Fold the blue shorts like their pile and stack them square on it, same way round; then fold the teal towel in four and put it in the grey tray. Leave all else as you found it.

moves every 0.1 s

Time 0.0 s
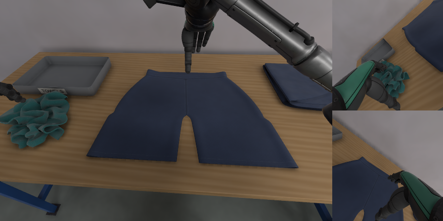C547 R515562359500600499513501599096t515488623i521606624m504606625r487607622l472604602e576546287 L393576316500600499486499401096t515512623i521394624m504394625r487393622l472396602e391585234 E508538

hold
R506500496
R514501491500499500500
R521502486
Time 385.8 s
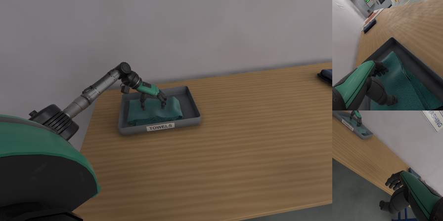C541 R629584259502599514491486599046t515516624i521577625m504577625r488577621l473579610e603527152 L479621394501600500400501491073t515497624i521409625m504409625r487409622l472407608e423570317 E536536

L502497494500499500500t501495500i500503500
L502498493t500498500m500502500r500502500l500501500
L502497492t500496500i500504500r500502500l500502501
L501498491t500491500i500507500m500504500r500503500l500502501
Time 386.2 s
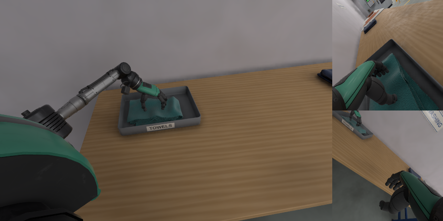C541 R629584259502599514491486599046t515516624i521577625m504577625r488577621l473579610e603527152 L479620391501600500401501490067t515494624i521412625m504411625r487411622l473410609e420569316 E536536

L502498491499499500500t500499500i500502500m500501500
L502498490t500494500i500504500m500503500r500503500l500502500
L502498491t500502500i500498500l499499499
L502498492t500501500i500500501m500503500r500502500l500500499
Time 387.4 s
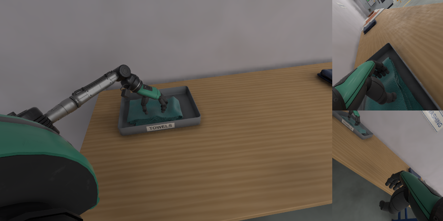C541 R629584259502599514491486599046t515516624i521577625m504577625r488577621l473579610e603527152 L481619384501600500401501488058t515490624i521417625m504416625r488416622l474418611e414567313 E536536

L500504499t500496500i500503500m500501500l499498498
L500505499t500498500m500502500r500502500l499494498
L499506499t500497500i500502500r500502500l499501499
L499506499t500492499i500505500m500503500r500503500l499503499
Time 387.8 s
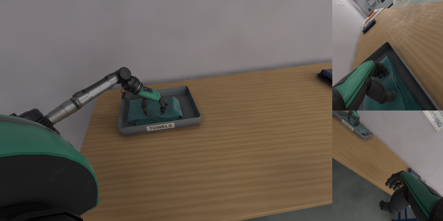C541 R629584259502599514491486599046t515516624i521577625m504577625r488577621l473579610e603527152 L481621384501600500401501488052t515486624i521420625m504418625r488419622l473415609e414568312 E536536

L500505499t500499500i500501500m500501500r500502500l500504500
L500505499t500495500i500503500m500502500r500502500l500503500
L500504499t500502500i500499500m500502500
L500503499
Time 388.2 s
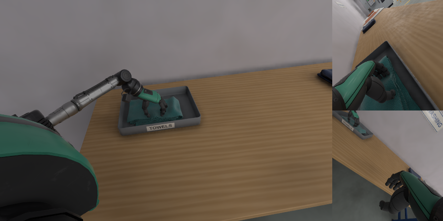C541 R629584259502599514491486599046t515516624i521577625m504577625r488577621l473579610e603527152 L481623383501600500401501488046t515483624i521422625m504421625r488421622l472419609e414569312 E536536

L500502499
Li500501500m500502500r500501500l500501500
Lt500496500i500502500m500501500r500506500l500505500
Lt501491500i500505500m500502500
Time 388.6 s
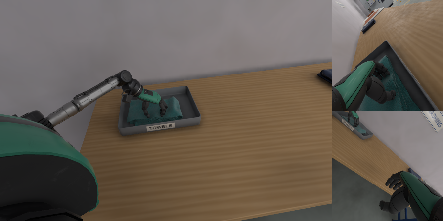C541 R629584259502599514491486599046t515516624i521577625m504577625r488577621l473579610e603527152 L481623383501600500401501488046t515484624i521422625m504422625r488423622l472421609e414569312 E536536

Lt501485498i500507499m500503499l500504500
L501500500t501483497i500509499m500505499r500503500l500503500
L501500500500499500500t501487497i500508499m500506499r500504500l500504500
L501500500m500505500r500504500l500505500
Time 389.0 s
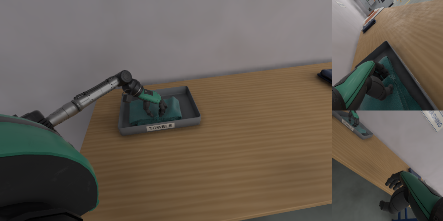C541 R629584259502599514491486599046t515516624i521577625m504577625r488577621l473579610e603527152 L481623383501600500401501488024t516468622i521431624m504426624r488428622l472426609e414569312 E536536

L501500500t500499500m500504500r500505500l500505500
Lt500501501l500504500
L501500500t500502501m500502500r500503500l500503500
L501500499500499500500t500500501i500502500m500502500r500503500l500502500
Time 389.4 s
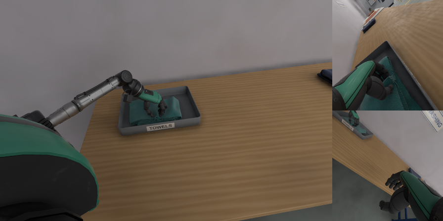C541 R629584259502599514491486599046t515516624i521577625m504577625r488577621l473579610e603527152 L481623383501600500401501487022t516468623i521433624m504430624r488433622l472432609e414569312 E536536

L501500499t500499500l500502500
L501500500t500496499i500503500m500502500
Lt501493499i500505500m500503500r500502500l500502500
L501501500t501492498i500505499m500503500
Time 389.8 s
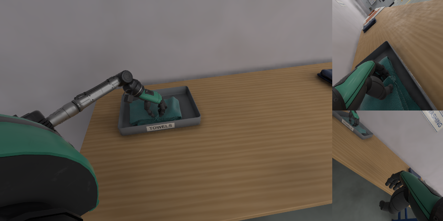C541 R629584259502599514491486599046t515516624i521577625m504577625r488577621l473579610e603527152 L482623383501600500401501486017t516466623i521435625m504433624r488435622l472434609e414569312 E536536

L501501500500499500500i500505499m500503500r500503500l501502500
Lt500496499r500503500l501503500
Lt500499500i500502500
Lt500501500i500501500
Lt500501500r500502499
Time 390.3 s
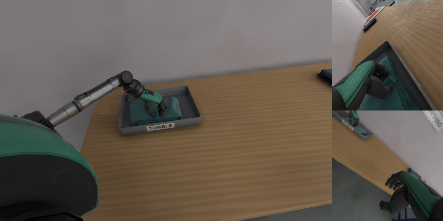C541 R629584259502599514491486599046t515516624i521577625m504577625r488577621l473579610e603527152 L482623383501600500401501486017t515467623i521436625m504435625r488438622l473437609e414569312 E536536

Lt500501500l500501500
Lt500502501
Li500500501
Lt500500501i500501500
Lt500495499i500503499m500501500
L501500499t501493498i500504499m500502500r500501500
Lt501488496i500506498m500503499
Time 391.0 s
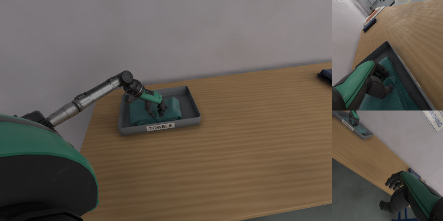C541 R629584259502599514491486599046t515516624i521577625m504577625r488577621l473579610e603527152 L482623383501600500401501486015t515466623i521437625m504436625r488439622l473438609e414569312 E536536

Lt502486496i500508498m500504499
L501501500l500501500
Lr500502500
L501500500t501488496m500504499
L501500500i500507498r500502500l500501500
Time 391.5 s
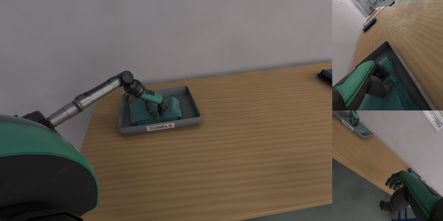C541 R629584259502599514491486599046t515516624i521577625m504577625r488577621l473579610e603527152 L483623383501600500401501485012t515464623i521438625m504437624r487440622l473439609e414569312 E536536

L502501500500499500500
Li499508498
hold
hold
Lt502487496r500502500l500501500
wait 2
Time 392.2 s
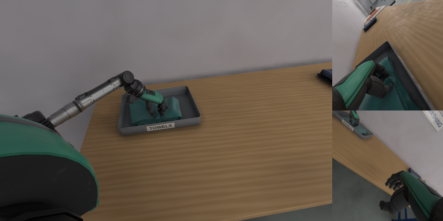C541 R629584259502599514491486599046t515516624i521577625m504577625r488577621l473579610e603527152 L483623383501600500401501485011t515464623i520439625m504438624r487441622l473440609e415570312 E536536

L500500500m500504499
L500499500i500508498
L501497500t502486495
L501495500l500501500
L501494500r500502499
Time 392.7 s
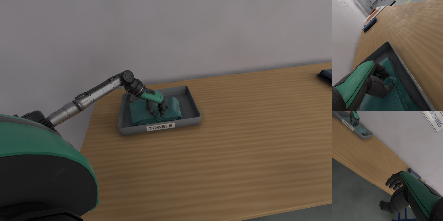C541 R629584259502599514491486599046t515516624i521577625m504577625r488577621l473579610e603527152 L483622383501600500401501485010t515464623i521439625m504438624r487442622l472440609e414569312 E536536

L501494500
L501493500500499500500
L501493500r500501500
L501494501
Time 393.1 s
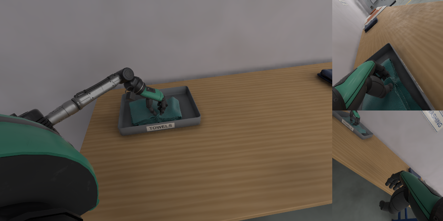C541 R629584259502599514491486599046t515516624i521577625m504577625r488577621l473579610e603527152 L484620383501600500401501484010t515464623i521440625m504438624r487442622l472441609e414568312 E536536

L501495501
L501495500500499500500
hold
hold
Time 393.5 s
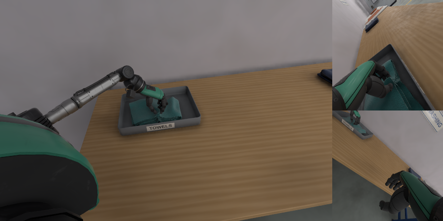C541 R629584259502599514491486599046t515516624i521577625m504577625r488577621l473579610e603527152 L484618383501600500401501483010t515464623i521440625m504438624r487442622l472441609e414568312 E536536

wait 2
L500498500
L499496500
L499494499
L499493499
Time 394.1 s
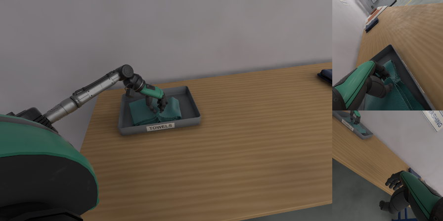C541 R629584259502599514491486599046t515516624i521577625m504577625r488577621l473579610e603527152 L484617383501600500401501483010t515464623i521440625m504438624r487442622l472441609e413567312 E536536

L499492499
L499492499
L499492499
L499492499
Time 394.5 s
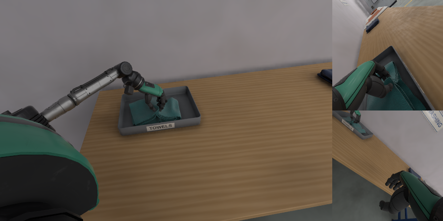C541 R629584259502599514491486599046t515516624i521577625m504577625r488577621l473579610e603527152 L483614382501600500401501483010t515464623i521440625m504438624r487442622l472441609e412566312 E536536

L499492499
L499493499
L499494500
L499495500
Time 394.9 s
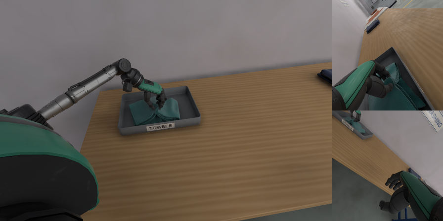C541 R629584259502599514491486599046t515516624i521577625m504577625r488577621l473579610e603527152 L483611382501600500401501483010t515464623i521440625m504438624r487442622l472441609e412565312 E536536

L499496500
hold
hold
hold
L500502500
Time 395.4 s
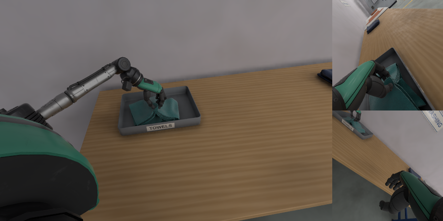C541 R629584259502599514491486599046t515516624i521577625m504577625r488577621l473579610e603527152 L483610382501600500401501483010t515464623i521440625m504438624r487442622l472441609e411564312 E536536

L500504500
L499505501500501500500
L499505501
L499506501
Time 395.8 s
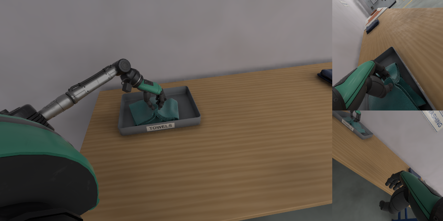C541 R629584259502599514491486599046t515516624i521577625m504577625r488577621l473579610e603527152 L483612383501600500401501484010t516464623i521440625m504438624r487442622l472441609e412565312 E536536

L499507501500501500500
L499507501
L499508501
L499508501501501500500
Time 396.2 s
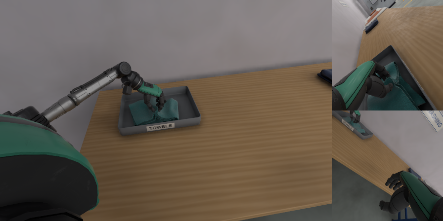C541 R629584259502599514491486599046t515516624i521577625m504577625r488577621l473579610e603527152 L482615383501600500401501485010t516464623i521440625m504438624r487443622l472441609e413567312 E536536

L499507501
L499506501500501500500
L499506500
L499505501
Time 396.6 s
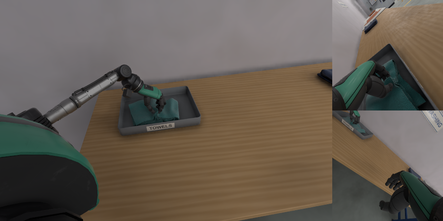C541 R629584259502599514491486599046t515516624i521577625m504577625r488577621l473579610e603527152 L482618383501600500401501486010t516464623i521440625m504438624r487443622l472441609e414568312 E536536

L499505501
hold
hold
hold
